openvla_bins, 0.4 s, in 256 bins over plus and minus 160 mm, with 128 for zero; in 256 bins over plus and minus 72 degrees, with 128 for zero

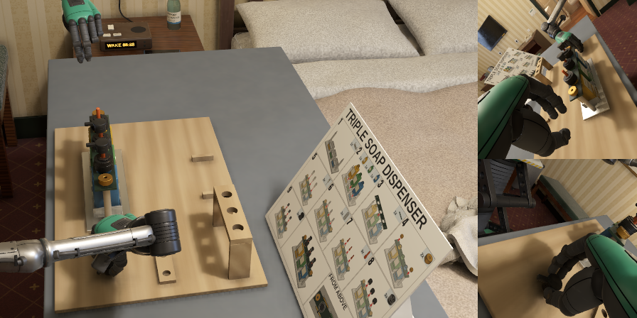R -239 189 1246, -21 69 70, -65 -63 43, 18, tips 15 29 124, 23 61 125, 6 62 125, -10 42 56, -22 42 51. L -356 -238 1557, 14 93 35, -37 -28 89, 20, tips 15 -29 124, 24 -64 126, 6 -64 126, -10 -40 66, -22 -39 60. Base. Camera 902, 4 -82 -56

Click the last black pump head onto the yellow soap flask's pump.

128 124 125 128 128 128 9 128 129 128 128 127 128 128 128 128 128 130 127 128 128 128 128 128 128 128 128 128 55 128 128 128 128 128 128 128 128 128 128 128 128 128 128 128 128 128 128
